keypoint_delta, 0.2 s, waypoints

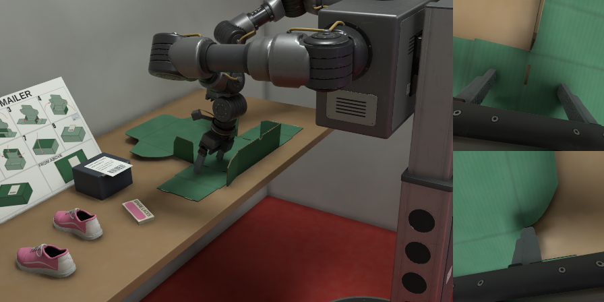R -61 669 1740, -19 97 13, 58 0 82, 0. L -85 713 1476, -34 91 24, 58 0 81, 100. Base. Camera 730, -2 42 91, 100 5 0

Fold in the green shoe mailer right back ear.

R512490491497499503497499503 L500516500501499505496499498
